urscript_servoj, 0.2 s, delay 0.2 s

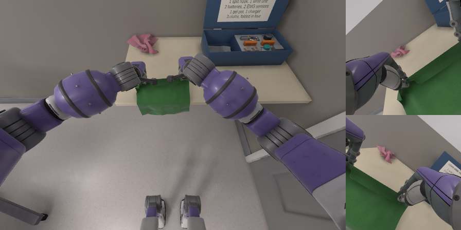R joints 65 22 -50 101 7 -72 48, 595 -43 865, 24 3 -97, 97 10 24, 0, tips 18 41 125, 22 55 127, 4 48 125, -13 47 122. L joints 73 38 -65 103 11 -68 68, 595 132 844, 24 1 -97, -97 -5 -24, 0, tips 17 -39 125, 21 -54 127, 4 -52 126, -12 -47 122. Torso joints 421. Base. Head 0 60. Camera 157 0 1285, 50 0 -87, 0 -100 0
servoj([1.1333, 0.3776, -0.8677, 1.7563, 0.1152, -1.2630, 0.8329]) # right
rq_move(255) # right
set_thumb([0.018, 0.041, 0.125]) # right
set_index([0.022, 0.055, 0.127]) # right
set_middle([0.004, 0.048, 0.125]) # right
set_ring([-0.013, 0.047, 0.122]) # right
servoj([1.2828, 0.6690, -1.1379, 1.7913, 0.1905, -1.1870, 1.1835]) # left
rq_move(255) # left
set_thumb([0.017, -0.039, 0.125]) # left
set_index([0.021, -0.054, 0.127]) # left
set_middle([0.004, -0.052, 0.126]) # left
set_ring([-0.012, -0.047, 0.122]) # left
set_torso([0.421])
set_base([0.000, 0.000, 0.0000])
set_head([-0.0011, 1.0487])

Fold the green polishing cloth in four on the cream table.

servoj([1.1327, 0.3784, -0.8674, 1.7585, 0.1152, -1.2639, 0.8330]) # right
set_thumb([0.017, 0.060, 0.117]) # right
set_index([0.020, 0.040, 0.122]) # right
set_middle([0.004, 0.044, 0.123]) # right
servoj([1.2823, 0.6700, -1.1377, 1.7932, 0.1901, -1.1878, 1.1840]) # left
set_thumb([0.017, -0.061, 0.117]) # left
set_index([0.020, -0.039, 0.121]) # left
set_middle([0.005, -0.045, 0.123]) # left
set_base([0.013, 0.000, 0.0000])
